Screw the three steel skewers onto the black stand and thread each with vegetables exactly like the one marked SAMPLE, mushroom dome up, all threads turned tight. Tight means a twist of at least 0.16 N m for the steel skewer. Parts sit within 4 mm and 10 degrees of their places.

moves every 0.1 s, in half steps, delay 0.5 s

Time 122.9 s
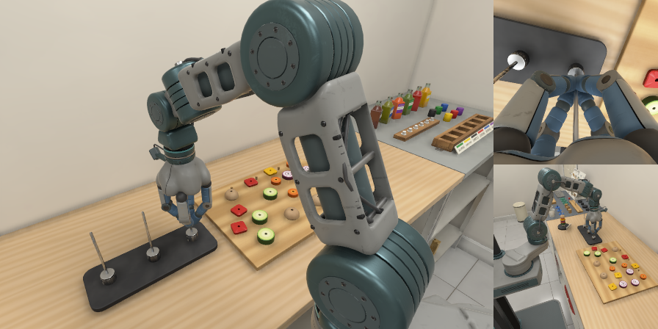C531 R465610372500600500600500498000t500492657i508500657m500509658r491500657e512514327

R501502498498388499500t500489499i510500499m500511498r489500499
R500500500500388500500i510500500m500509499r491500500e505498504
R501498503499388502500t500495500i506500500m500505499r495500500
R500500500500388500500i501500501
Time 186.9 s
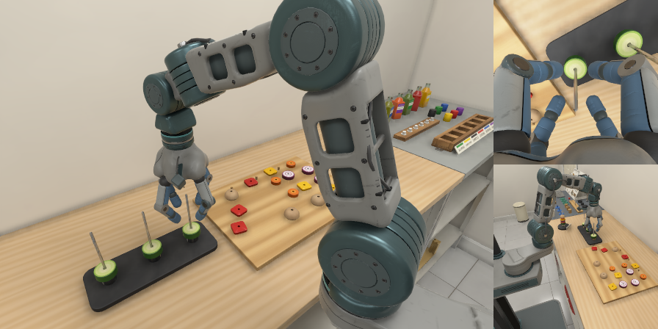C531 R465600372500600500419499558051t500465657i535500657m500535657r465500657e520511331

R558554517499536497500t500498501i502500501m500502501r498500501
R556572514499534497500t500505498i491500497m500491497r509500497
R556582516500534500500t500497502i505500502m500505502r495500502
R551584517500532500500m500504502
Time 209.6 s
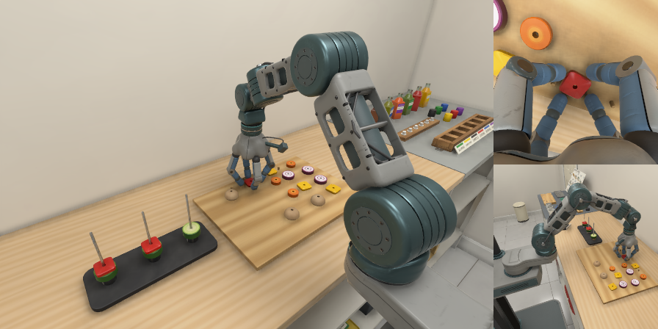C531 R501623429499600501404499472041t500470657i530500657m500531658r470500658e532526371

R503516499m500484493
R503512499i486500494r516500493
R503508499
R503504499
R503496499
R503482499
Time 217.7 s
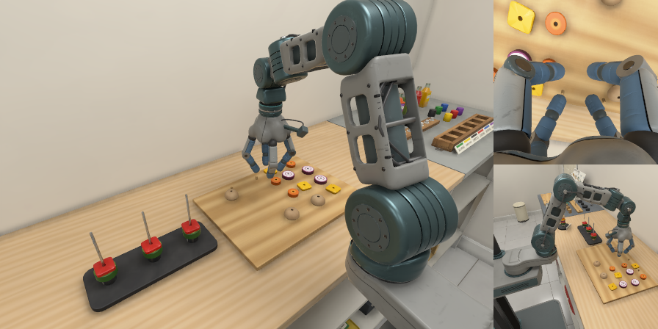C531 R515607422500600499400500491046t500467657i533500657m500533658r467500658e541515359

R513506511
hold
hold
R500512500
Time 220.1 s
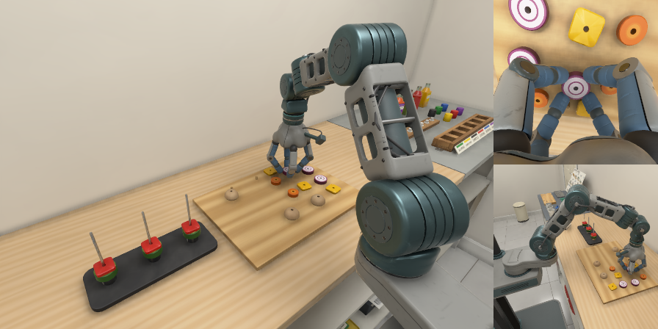C531 R532618438500600500400500499032t500474656i526500656m500526656r474500656e548523375

R491494490
R478488479
R457480461
R439472446
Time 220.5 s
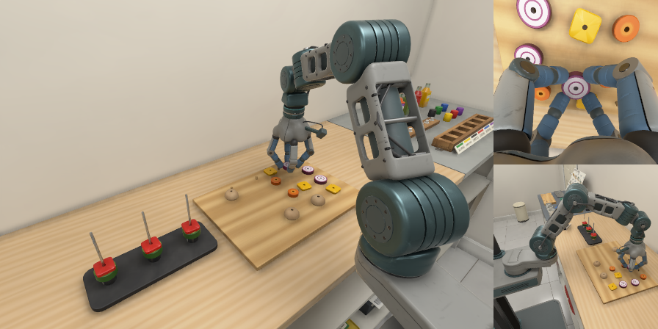C531 R532614438500600500400500499032t500474656i526500656m500526656r474500656e548522373

R429466438
R424464434
R423464431
R423464431
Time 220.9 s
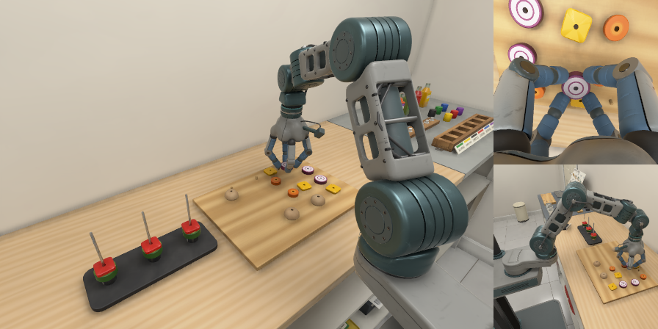C531 R528613435500600500400500499032t500474656i526500656m500526656r474500656e548521372

R424466429
R423466431
R423464431
R423464431
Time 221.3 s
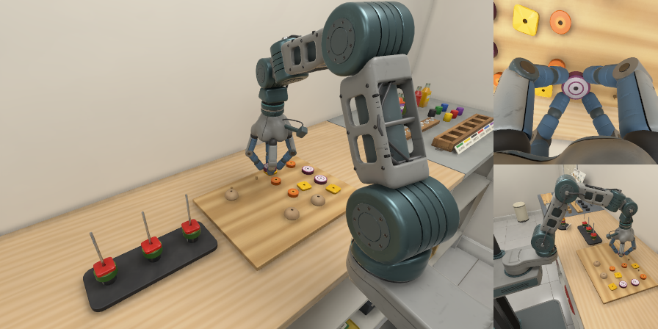C531 R513606421500600501400500499032t500474656i526500656m500526656r474500656e542516361

R423464431
R423464431
R423464431i485499494r516499493
R423466431i485499494r516499493e463500463
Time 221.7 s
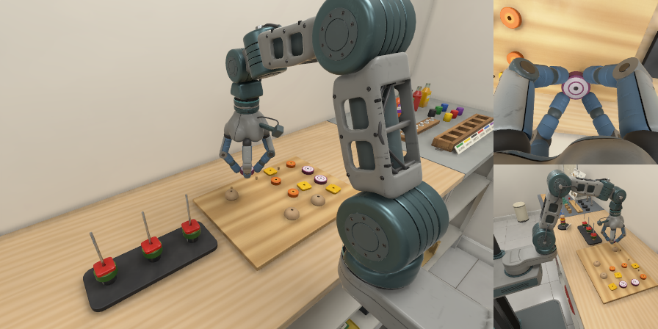C531 R496598406500600501400500500032t500474656i526500656m500526656r474500656e536512350

R423470431i485499494r516499493
R422474429i484499494r516499493
R422482429i484499493r516499493
R420490428i484498493m500484493r516498493
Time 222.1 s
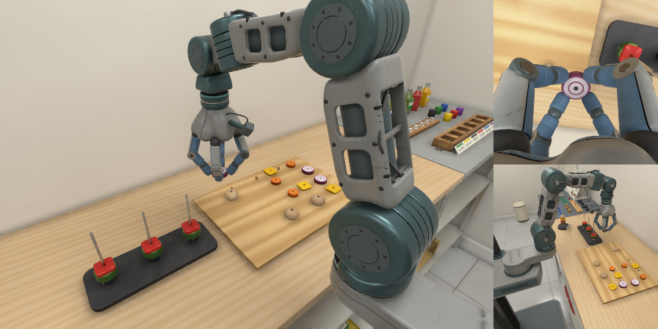C531 R480590392500600500400500499032t500474656i526500656m500526656r474500656e530511341

R418500427i484498493r516498493
R418506427i484498493r516498493
R420510428i484498493r516498493
R422512429i484498493r516498493
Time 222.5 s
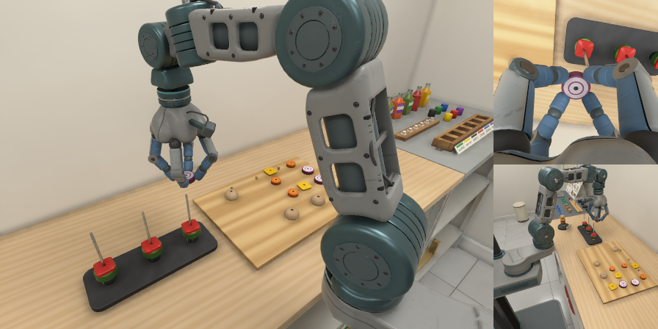C531 R463584376500600500400500500032t500474656i526500656m500526656r474500656e522511334

R425514432i484498493r516498493
R431514438i484498493r516498493
R448510455i484498493r516498493
R467506473i484498493r516498493
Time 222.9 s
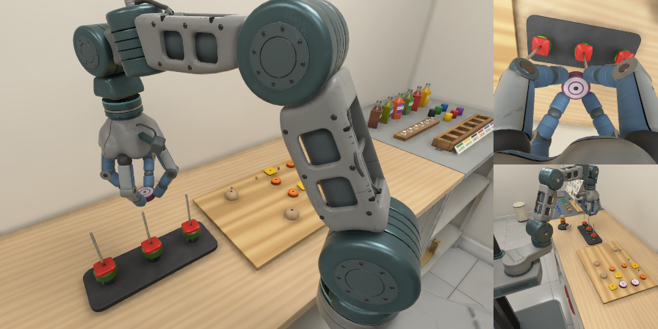C531 R446584360501600500400501500032t500474656i526500656m500526656r474500656e511514329

R487502489i484498493r516498493
R497502497i484498493r516498493
R500500500i484498493r516498493
Ri484498493r516498493
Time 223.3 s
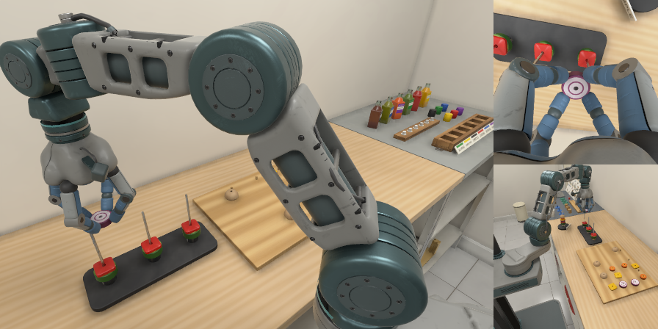C531 R430587346501600500400501499032t500474656i526500656m500526656r474500656e499519323

Ri484498493r516498493
R502506501i484498493r516498493
R502516501i484498493r516498493
R500522500i484498493r516498493
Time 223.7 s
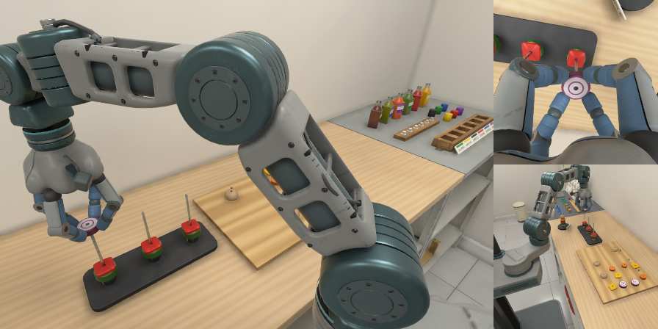C531 R427588344500600500400500499032t500474656i526500656m500526656r474500656e496521322

R500530500i484498493r516498493
R500548500i484498493r516498493
R500566500t500508497i484497493r516497493
R500574500i484497493r516497493
R500572500i484497493r516497493
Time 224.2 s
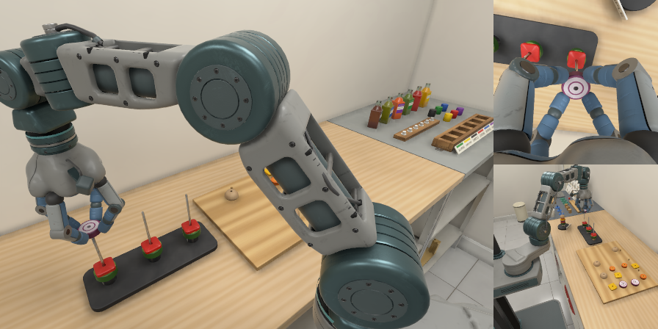C531 R427590344500600500400500499032t500474656i526500656m500526656r474500656e496521322

R500554500i484497493r516497493
R500532500t500506498i488498495m500488495r512498495
R502514501t500502499i496499498m500496498r504499498
Rt500499500i501500500m500501500r499500500
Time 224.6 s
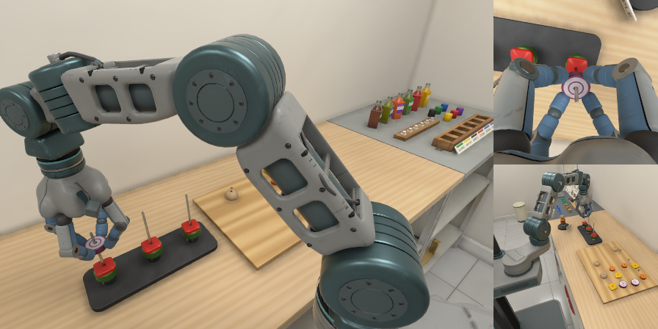C531 R427601344500600500400500499033t500474656i526500656m500526656r474500656e495522322

R500500500t500497500i503500500m500503500r497500500
Rt500496500i504500500m500504500r496500500
hold
Rm500503500r497500500
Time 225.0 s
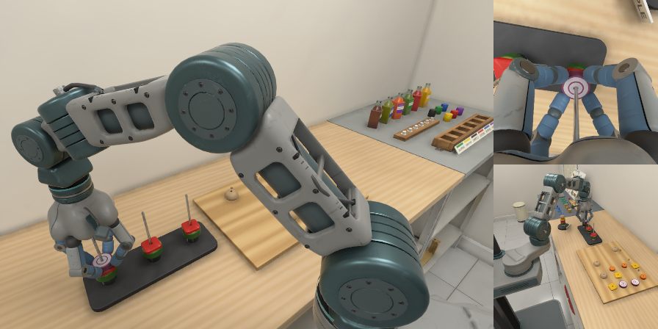C531 R427612344500600500400500499033t500474656i526500656m500526656r474500656e493524323

Rt500498501i502500501m500503501r497500501
Rt500497501i502500501
Ri502500501m500502501r498500501
Ri502500500r498500500
hold
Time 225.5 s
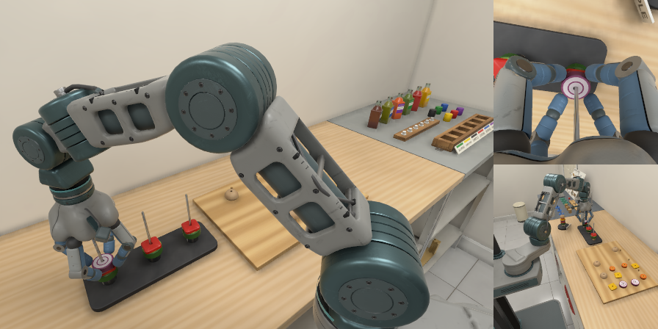C531 R427612344500600500400500499042t500470656i531500657m500530657r470500657e493524323

Rm500501500r499500500
R500496500
R500484500
R500466500
R500438500
R502414501
R504408501
R512420507
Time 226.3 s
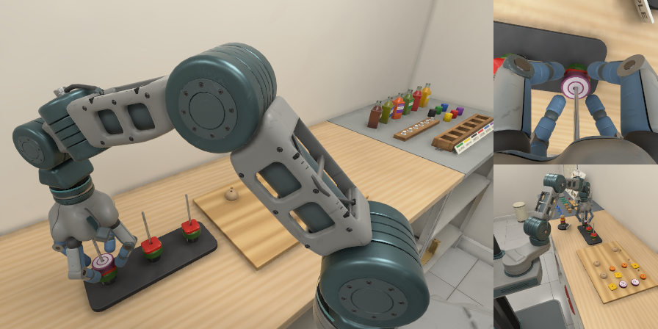C531 R427612344500600500400500499048t500467657i534500657m500533658r466500657e493524323

R535444526
R563466544500504500500m500499500r501500500
R583484558500506500500t500503499i495500498m500494498r506500498
R590494561498506499500t500499500i500500501m500499500r501500500
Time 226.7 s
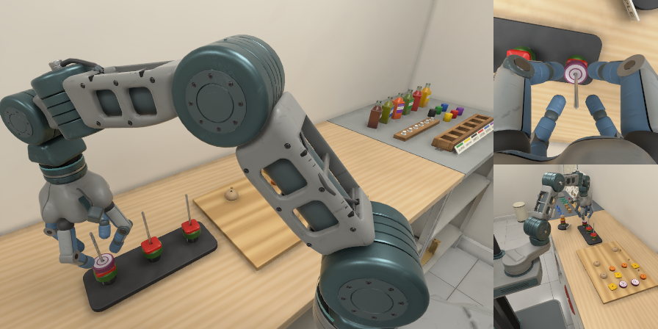C531 R427599344500600500400500499048t500467657i534500657m500534658r466500657e495522322

R592500562499506497500t500503500i495500499m500495499r505500499
R594502564501506498500t500499501i501500501m500502501r498500501
R594502564501504498500
R594506562499506497500
